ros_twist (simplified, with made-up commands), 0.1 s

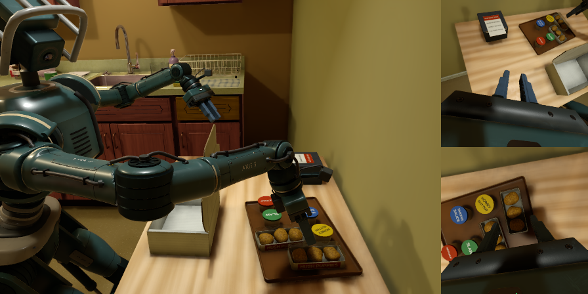R 636 -271 102, 36 -5 -93, -14 -99 0, 65. L 509 262 221, 48 -48 -73, -71 -70 0, 22. Base. Camera 348 -878 588, 14 91 -39, 98 -17 -4

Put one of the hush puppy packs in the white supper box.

right_twist: {linear: {x: 0.012, y: -0.001, z: -0.030}, angular: {x: 0.00, y: 0.00, z: 0.00}}
right_gripper: {position: 0.068}
left_twist: {linear: {x: 0.000, y: 0.000, z: 0.000}, angular: {x: 0.00, y: 0.00, z: 0.00}}
left_gripper: {position: 0.022}
cmd_vel: {linear: {x: 0.000, y: 0.000}, angular: {z: 0.00}}
